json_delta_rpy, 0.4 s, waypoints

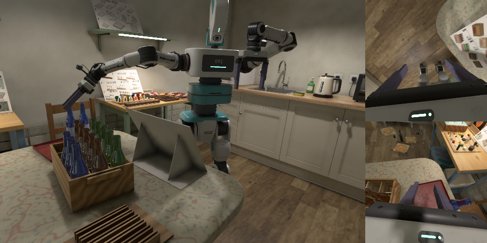R 160 -842 990, 18 -69 -71, -97 -25 0, 52. L 439 37 1128, 0 0 -100, 0 -100 0, 128. Base. Camera 1362 -559 1250, -92 27 -28, 27 96 4

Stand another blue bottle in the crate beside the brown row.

{"right": {"position": {"x": -162.7, "y": -29.7, "z": -4.2}, "rotation": {"roll": 0.1, "pitch": 0.0, "yaw": -14.3}}, "left": {"position": {"x": 0.0, "y": -0.1, "z": 0.3}}, "base": {"forward": 0.1, "left": 0.0, "turn_left": 0.0}}
